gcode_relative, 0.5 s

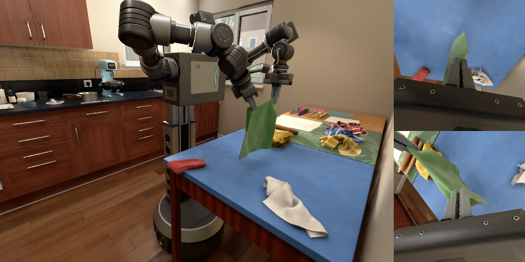R 517 -105 1128, 7 63 -77, 79 -51 -34, 4. L 506 78 1128, 3 -10 -99, 100 5 2, 3. Base. Camera 905 -738 1266, -71 62 -33, 66 75 2

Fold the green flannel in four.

T1 G91 G1 X-5.5 Y-1.5 Z-44.9 A-1.6 B-4.1 C7.0 S0.0
T2 G91 G1 X-7.6 Y-1.4 Z-46.4 A0.7 B-6.0 C0.5 S1.3
